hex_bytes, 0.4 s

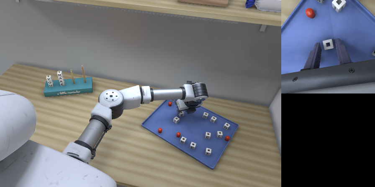R 223 823 767, -12 91 39, 96 0 29, 32. Base. Camera 867, 1 68 73, 100 -2 0

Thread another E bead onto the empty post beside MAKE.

79D8018CC800800800B4C800800800
